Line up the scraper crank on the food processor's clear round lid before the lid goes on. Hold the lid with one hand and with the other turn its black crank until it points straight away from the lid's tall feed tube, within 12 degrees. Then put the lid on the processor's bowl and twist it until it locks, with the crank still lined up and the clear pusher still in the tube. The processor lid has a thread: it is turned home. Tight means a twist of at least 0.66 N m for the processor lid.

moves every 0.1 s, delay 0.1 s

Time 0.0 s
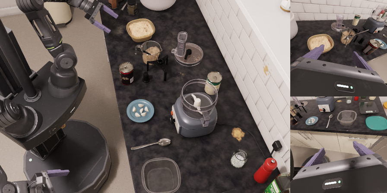C554 R427792353565568535552494415110e336715393 L453791581580555477470504405110e372711528

hold
L507494499
L519485497500499501500
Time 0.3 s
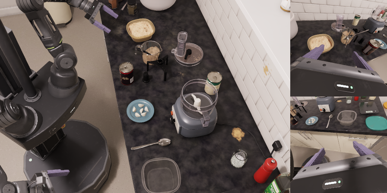C554 R427792353565568535552494415110e336715393 L453791581580555477470504405110e372711528

L529478495500498502500
L536474493500498502500
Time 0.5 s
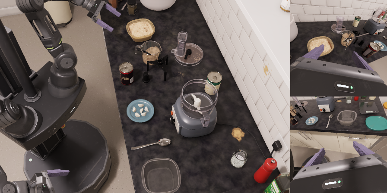C554 R427792353565568535552494415110e336715393 L458787580580556478471504404110e373710527

L541474492500498502500
L544477492500498502500
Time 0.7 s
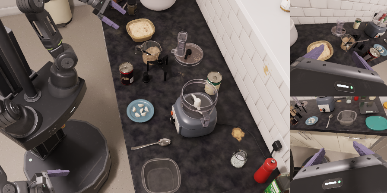C554 R427792353565568535552494415110e336715393 L467781578579558479473503404110e374710525

L546482492500498502500
L547487492500498502500
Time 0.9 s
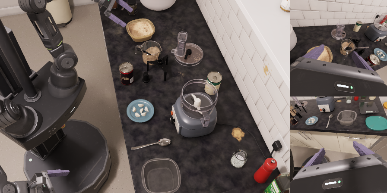C554 R427792353565568535552494415110e336715393 L477776576578559480474502404110e377709524

L548492491500498502500
L548497491500498502500
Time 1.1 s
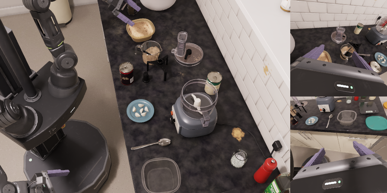C554 R427792353565568535552494415110e336715393 L488774574577561481475502403110e381708526

L548503492500498502500
L548508492500497501500
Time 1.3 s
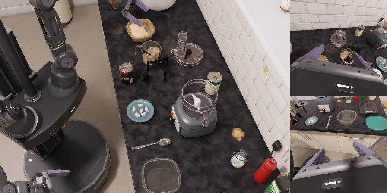C554 R427792353565568535552494415110e336715393 L499774572576563482476501403110e386708528

L547514492500497501500
L545519492500498502500
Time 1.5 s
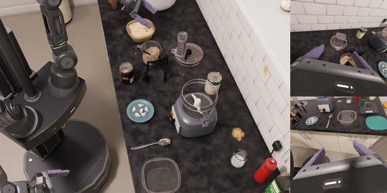C554 R427792353564568535552494415110e336715393 L510776570575564484478501402110e393708531

L542522493501498502500
L539524494501498502500
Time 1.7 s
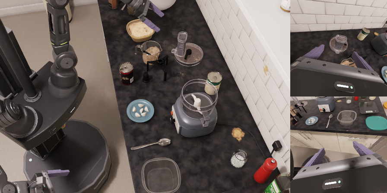C554 R427792353564568535552494415110e336715393 L520781568574565484479500402110e401708534

L532523494500498501500
L524520496500499501500
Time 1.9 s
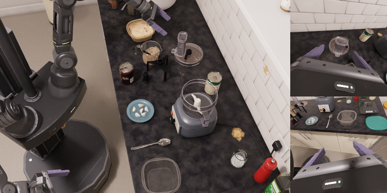C554 R427792353564568535552494415110e336715393 L528786566573567485481500402110e408710536

L514513498
L505505500
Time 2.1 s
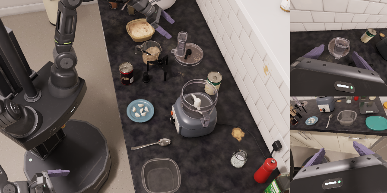C554 R427792353564568535552494415110e336715392 L533790566573567486481500402110e414712538

hold
hold
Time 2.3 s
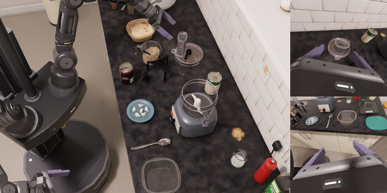C554 R427792353564568535552494415110e336715392 L534791566573567486481500402110e415712538

hold
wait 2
L498499501
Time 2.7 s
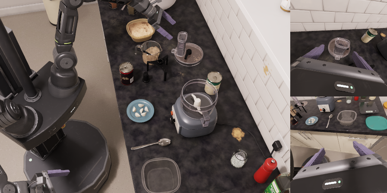C554 R427792353564568535552494415110e336715392 L534791566573567486481500402110e415712538

hold
hold
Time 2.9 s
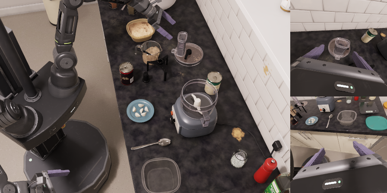C554 R427792353564568535552494415110e336715392 L534791566573567486481500402110e415712538

L500501499
L505510497
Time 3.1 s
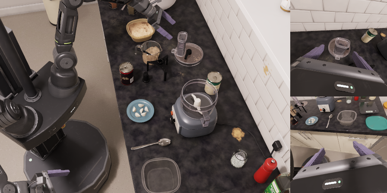C554 R427792353564568535552494415110e336715392 L534791566573567486481500402110e415712538

L512520494
L518527492
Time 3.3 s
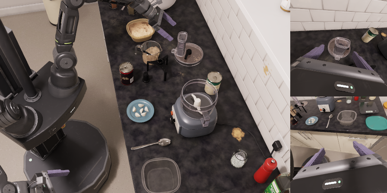C554 R427792353564568535552494415110e336715392 L535794565573567486481500402110e417713538

L521530491
L523527492
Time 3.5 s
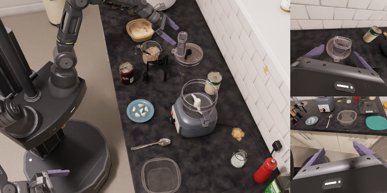C554 R427792353564568535552494415110e336715392 L540801563573567486481500402110e421715539

L523522493500501499488
L520516495
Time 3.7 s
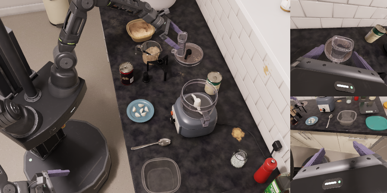C554 R427792353564568535552494415110e336715392 L545807561573567486481500402110e428718541

L514510497
L507503498
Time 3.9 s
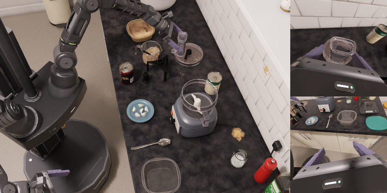C554 R428792353564568535552494415110e336715393 L550810560573567485480500402110e432721541

hold
hold
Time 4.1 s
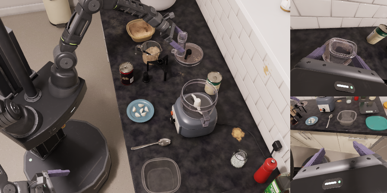C554 R428792353564568535552494415110e336715393 L551811560573567485480500402098e434722542

L498499500500500500460
L499499501500500500460
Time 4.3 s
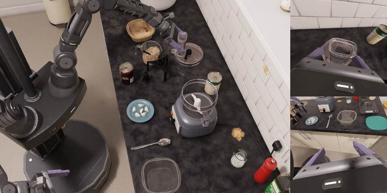C554 R427792353564568535552494415110e336715392 L551811560573567485480500402094e434722541

L499499501500500500460
L499499500500500500460
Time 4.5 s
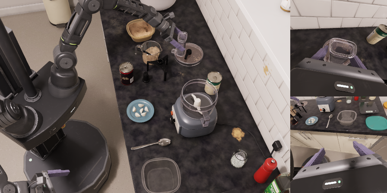C554 R427792353564568535552494415110e336715392 L551811560573567485480500402076e434722541

L498499501500500500460
L499499501500500500490
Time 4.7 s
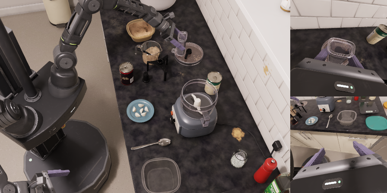C554 R427792353564568535552494415110e336715392 L551811560573567485480500402068e434722541

L499499501500499500490
L499499500500500500490
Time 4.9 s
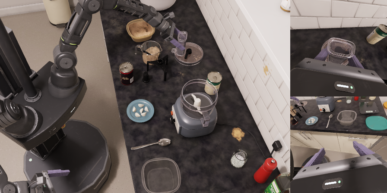C554 R427792353564568535552494415110e336715392 L551811560573567485480500402068e434722541

hold
hold
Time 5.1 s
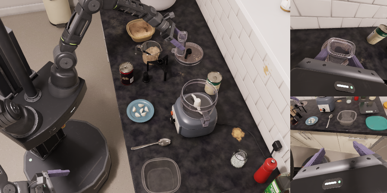C554 R427792353564568535552494415110e336715392 L551811560573567485480500402068e434722541

hold
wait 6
L498487499
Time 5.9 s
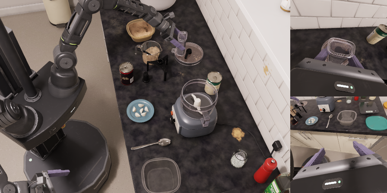C554 R427792353564568535552494415110e336715392 L551811560573567485480500402068e434722541

R500498502500500500460 L498474499
R504493511500500500460 L499460500
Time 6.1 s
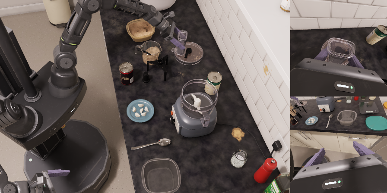C554 R428792353564568535552495415110e336715392 L551807559573567485480500402068e434721541

R510486523501501499460 L499453500
R516480532 L499448500
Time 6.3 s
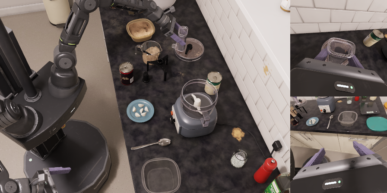C554 R429790357565568535551495414108e336714394 L551798559573567485480500402068e431719540

R519478538501501499460 L497448497
R520476541501501499460 L494449490500502499500
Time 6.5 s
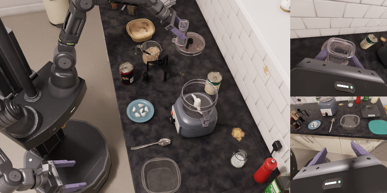C554 R433786364565567534551495414090e335712398 L551787559572567485480500402068e427717539

R520475541501500499460 L491451483500505499500
R520475542501500499460 L487455476500507500500
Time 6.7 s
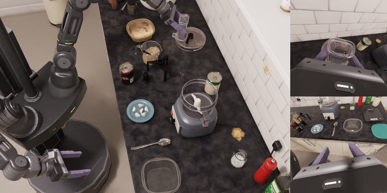C554 R438780374566567535550495414072e333711402 L549776556572567484478500402068e423715538

R521476542502501499460 L483460469500508500500
R521476541502501498460 L480466464500509499500
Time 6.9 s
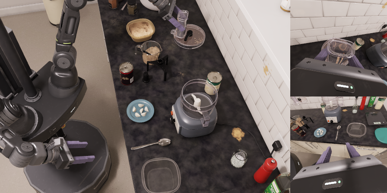C554 R443775383566566535550496413054e331710406 L546767551571568480473500404068e419713537

R520477542501501498460 L478470460499511499500
R520478543501501499460 L477475457499512500500
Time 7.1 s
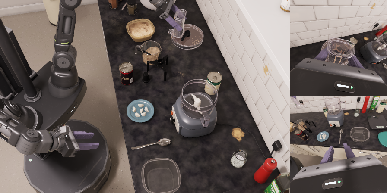C554 R448770393567565535549496413036e330709409 L542760542570567475466500406068e414711537

R520478543502501499500 L476479455500512500500
R520478542502501498500 L476485453500512500500
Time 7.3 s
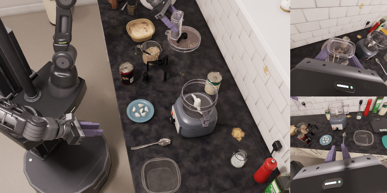C554 R453765403568565535548497412018e329709410 L537755533567567468457500410068e409710536

R520479543 L475489452500513500500
R520481544501501499500 L474493453499513500500
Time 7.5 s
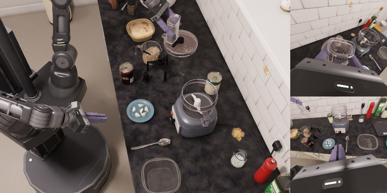C554 R458761412569563535547497412000e330709411 L532752522564567463449500414068e405710536

R520482545502501498500 L473495453499513500500
R520484546502501498500 L473496452500513500500
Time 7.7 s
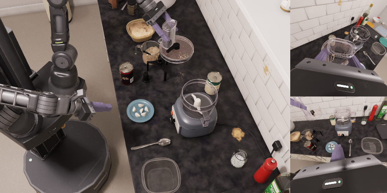C554 R463757422569563535547498412000e331709410 L526751512560567456441500419068e402709536

R520485546502501499500 L473497452500513500500
R520485546502502498500 L473497453500513500500
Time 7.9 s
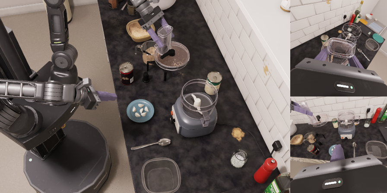C554 R467753433570562536546499411000e334709409 L520750501555567451433500426068e399709536

R519487546 L473497453499513500500
R520490544501501499500 L474497455499512500500
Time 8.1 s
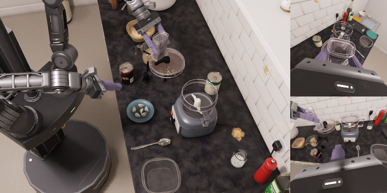C554 R472750443571561535545499411000e338709406 L514750490550567445426500433068e397709537

R521494540502501499500 L476496458500511500500
R521502530 L480497465500510500500
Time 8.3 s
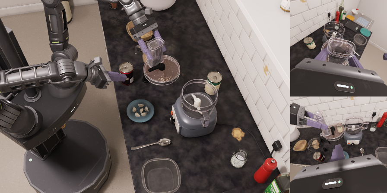C554 R477748453572560536545500411000e345710404 L509750480545567441420500439068e396709537

R518509518 L484498474499508500500
R510507508500501499500 L490498486
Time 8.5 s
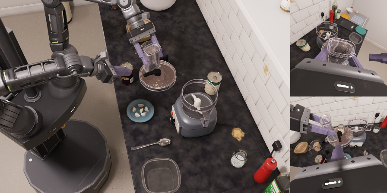C554 R482750459572560536545500410000e352710404 L505750473540567438416500445068e396709537

L496498496500501500500
R498499498500500499500
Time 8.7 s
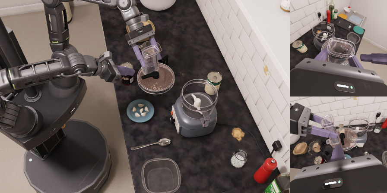C554 R484751460572559535544500410000e355710406 L504749471539567437415500447068e396709537

hold
L499498500
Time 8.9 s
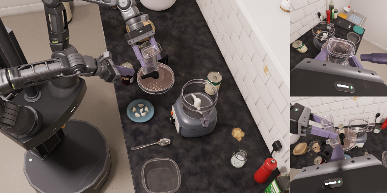C554 R484751460573559535544500410000e355710406 L504749471539567437415500447068e396709537

R498499500
hold
R497498500
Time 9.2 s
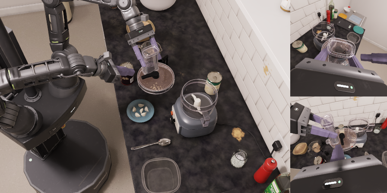C554 R484751460573559536544500410000e355710406 L504749471539567437415500447068e396709537

R496498500
hold
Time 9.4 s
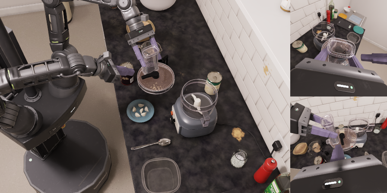C554 R483751460573559536544500410000e354710406 L504749471539567437415500447068e396709537

hold
hold
R506506504
